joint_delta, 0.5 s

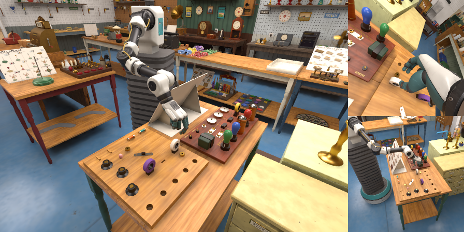R joints 10 58 65 57 -50 -1, 422 -674 129, -1 1 -100, 94 -34 -1, 30, tips 15 24 124, 24 69 125, 6 70 125, -10 41 66, -21 39 59. Torso joints 445. Base. Camera 611 -1312 597, -27 81 -51, 95 32 1

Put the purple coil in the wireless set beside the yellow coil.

R499500501499500501501t500499500i500500500m500501500r500500500l500500500 B472424499
